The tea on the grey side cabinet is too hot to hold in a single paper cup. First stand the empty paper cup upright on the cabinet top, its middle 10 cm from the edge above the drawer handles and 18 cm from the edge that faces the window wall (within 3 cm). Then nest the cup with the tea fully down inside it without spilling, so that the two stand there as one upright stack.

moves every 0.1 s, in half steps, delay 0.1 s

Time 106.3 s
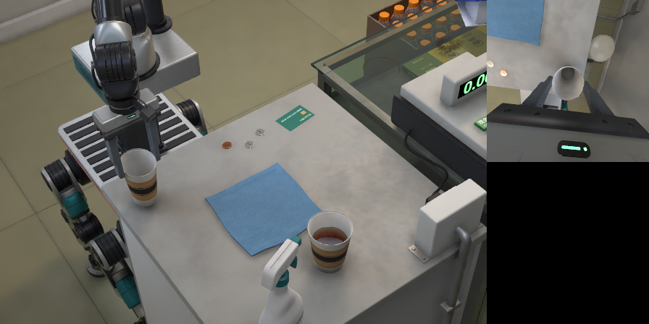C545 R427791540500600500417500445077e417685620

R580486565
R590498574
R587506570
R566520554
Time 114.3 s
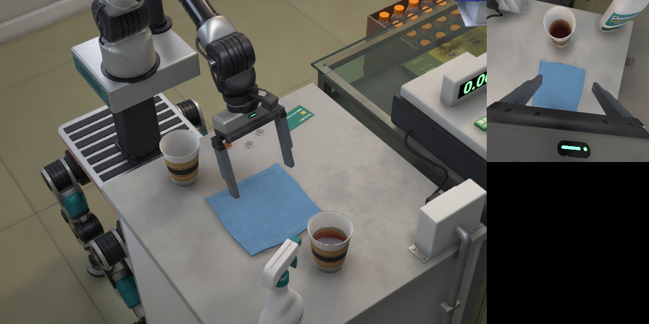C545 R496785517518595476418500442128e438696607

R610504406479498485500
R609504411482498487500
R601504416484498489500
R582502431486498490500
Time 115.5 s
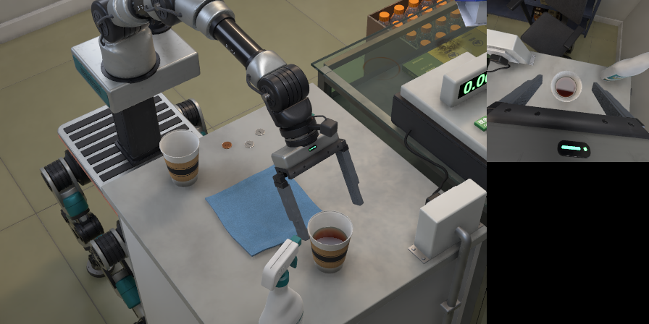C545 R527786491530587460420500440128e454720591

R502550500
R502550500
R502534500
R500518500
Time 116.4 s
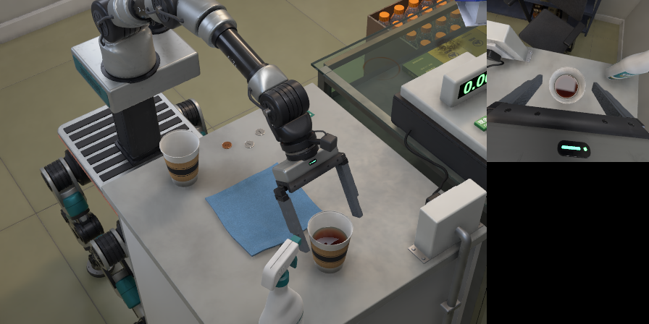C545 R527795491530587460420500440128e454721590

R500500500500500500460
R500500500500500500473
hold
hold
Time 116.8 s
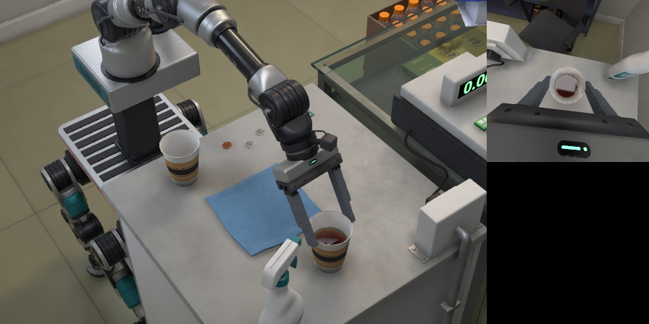C545 R527795491530587460420500440084e454721590

hold
hold
hold
hold
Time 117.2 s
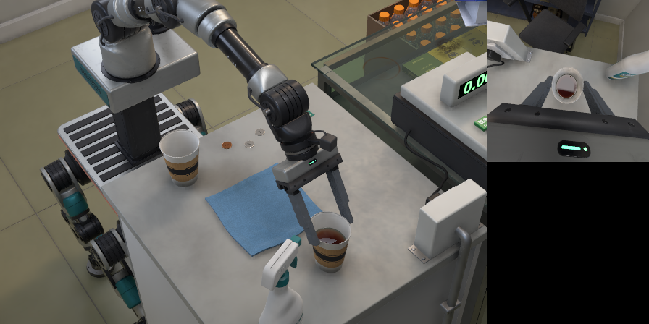C545 R527795491530587460420500440077e454721590

R500490500500500500497
R498476500
R493452505
R482434515
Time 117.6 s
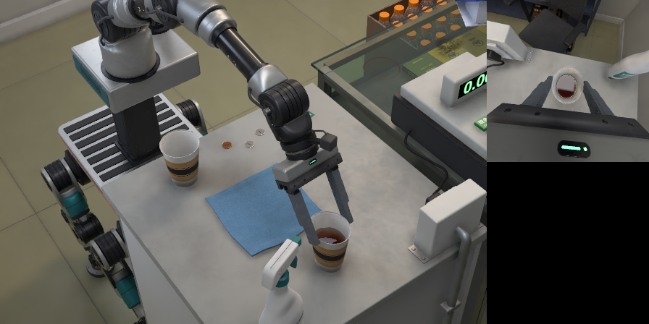C545 R527793491530587460420500440076e454720591

R459426533
R436428552
R416430569
R410432576
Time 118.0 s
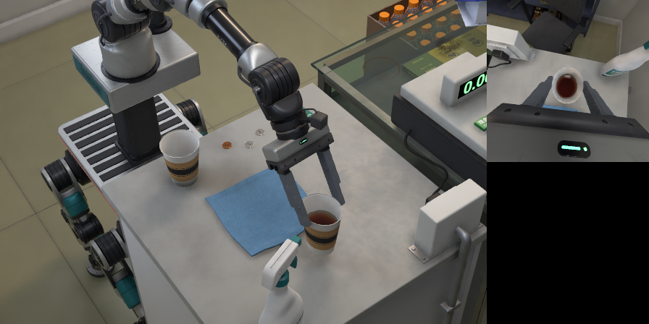C545 R519781497530586460420500440076e446706599

R404434579
R402434582
R400436582
R399442584
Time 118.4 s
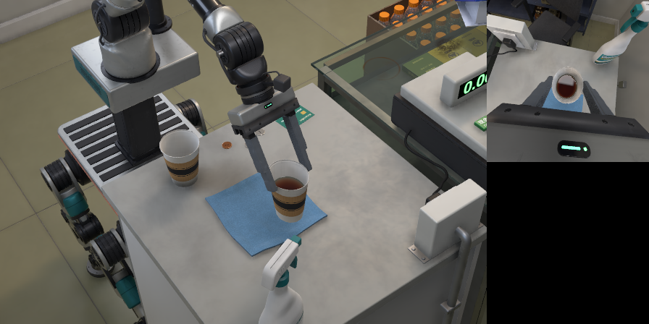C545 R503770511530586459420500440076e433690614

R395450585
R393460587
R391470588
R391480588
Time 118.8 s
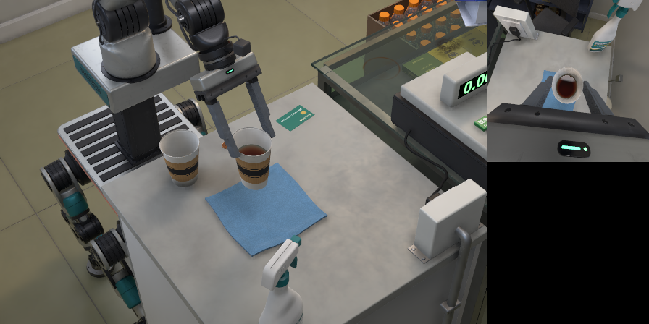C545 R487762524530586459420500440076e422683627

R390490590
R390496590
R390498590
R393500587
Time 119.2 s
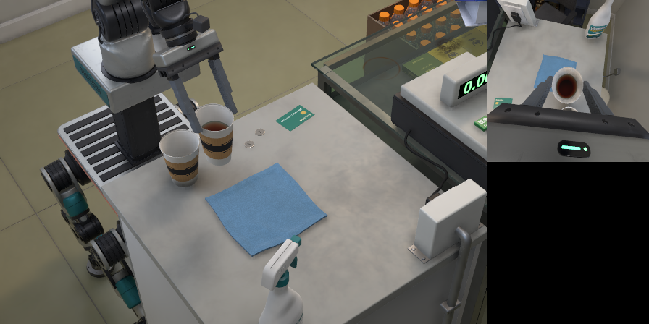C545 R466760541530586459420500440076e408679651

R406506577
R424512564
R448520541
R469522521
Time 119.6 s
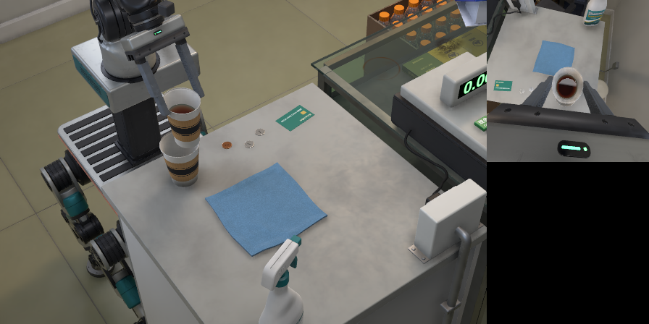C545 R452761553530586459420500440076e402680663

R487518508
hold
hold
hold
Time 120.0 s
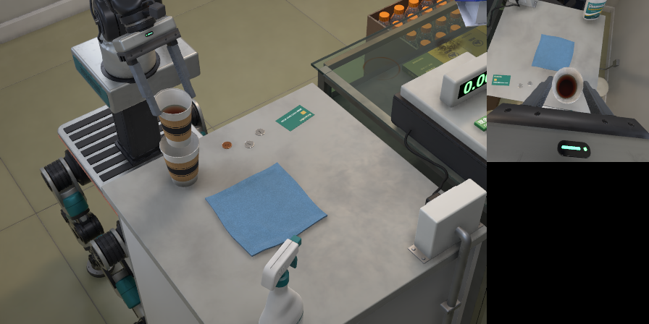C545 R448764556530587460420500440076e400680665

R500508500
R500520500
R500544500
R500564500
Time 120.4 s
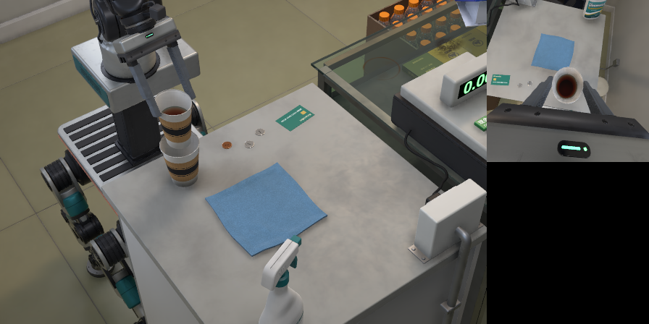C545 R448765556530587460420500440076e401680665

R500580500
R500586500
R498582502
R498572502
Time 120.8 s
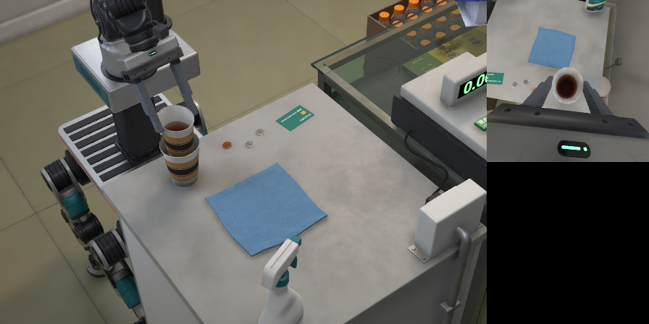C545 R449778556530587460420500440076e402679660

R498552502
R500532500
R500516500
hold
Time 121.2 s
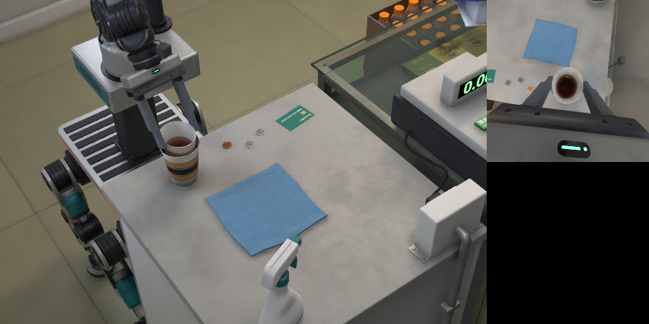C545 R448788556530587460420500440076e404679655

hold
hold
hold
R500498500500500500500
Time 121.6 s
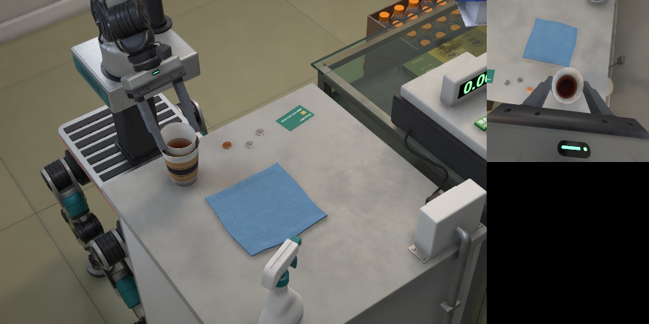C545 R448789556530586460420500440077e404679654

hold
hold
hold
R500500500500500500540
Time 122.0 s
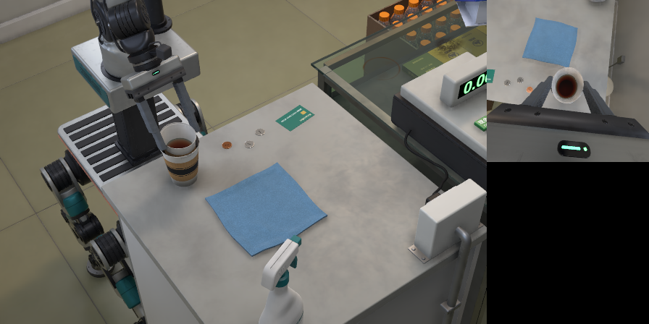C545 R448789556530587460420500440077e404679655

R500500500500500500540
R500500500500500500540
hold
hold
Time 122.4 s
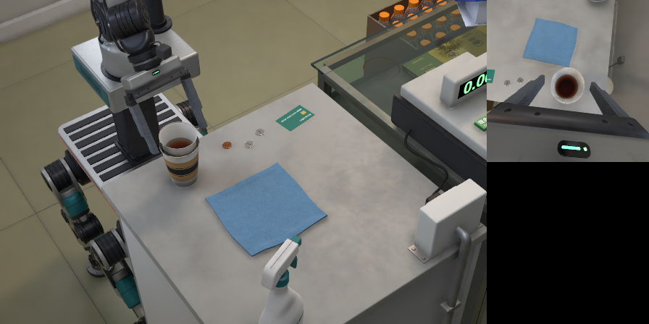C545 R448789556530586460420500440127e404679654

hold
R500496500
R500486500
R500464500
R500430500
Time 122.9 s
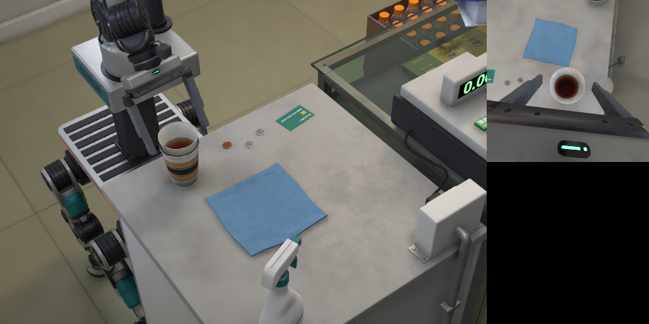C545 R448788556530586460420500440127e404679655

R500402500
R500386500
R500392500
R500416500
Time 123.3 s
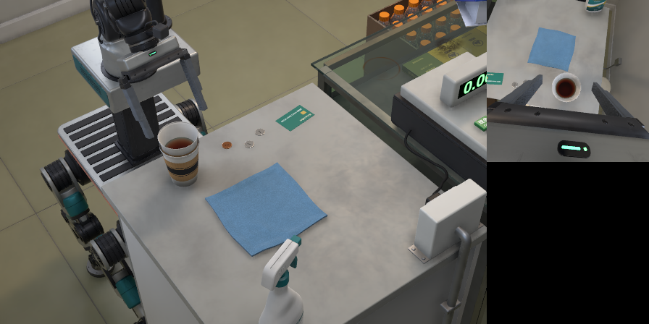C545 R448774556530586459420500440127e401680662

R500446500
R500474500
hold
hold
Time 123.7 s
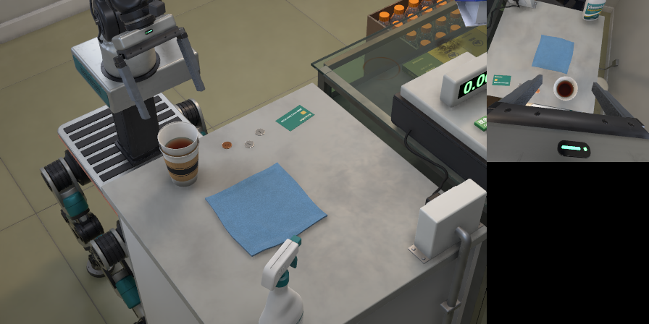C545 R448762556530586460420500440127e400680666

hold
hold
hold
hold
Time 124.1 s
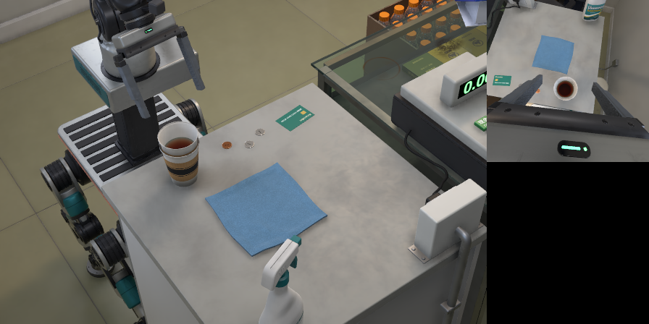C545 R448762556530586460420500440127e400680666

hold
hold
hold
hold
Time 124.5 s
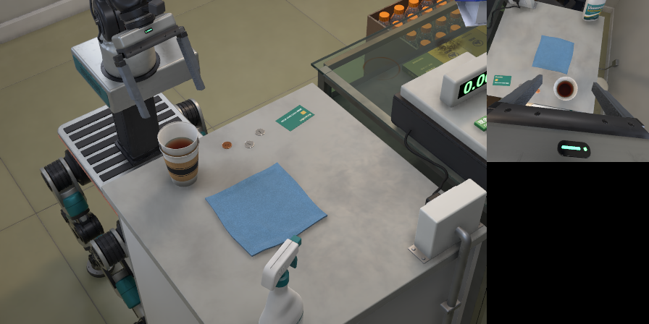C545 R448762556530586460420500440127e400680666

done
